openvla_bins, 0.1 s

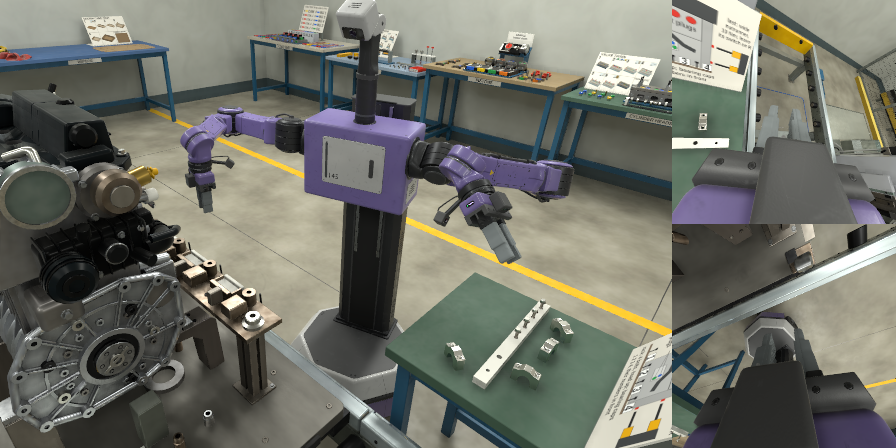R -409 -56 1393, -3 87 49, -56 -42 71, 30. L 323 58 832, 29 85 -44, -73 -9 -67, 18. Base. Camera 823, 3 -87 -49

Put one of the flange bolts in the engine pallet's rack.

128 128 128 128 128 128 80 128 128 128 128 128 128 50 126 128 132
